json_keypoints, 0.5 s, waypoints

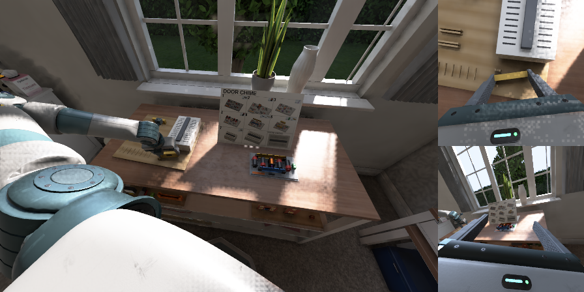R 279 -444 315, 77 63 -7, 57 -73 -38, 128. L 396 501 38, 30 20 -93, 57 -82 0, 89. Base. Head 30 50. Camera 118 39 651, 56 32 -76, 49 -87 0
{"right": {"points": [186.9, -520.2, 323.3, 237.4, -390.1, 343.1, 321.2, -498.1, 286.4]}, "left": {"points": [360.1, 476.6, 150.5, 426.3, 455.9, 38.5, 364.8, 545.6, 38.4]}, "base": [0.0, 0.0, 0.000], "head": [0.516, 0.865]}

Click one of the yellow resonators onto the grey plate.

{"right": {"points": [186.8, -520.2, 323.2, 237.3, -390.1, 343.0, 321.1, -498.2, 286.4]}, "left": {"points": [360.2, 476.7, 182.0, 423.6, 460.2, 70.0, 367.8, 541.6, 69.9]}, "head": [0.514, 0.865]}
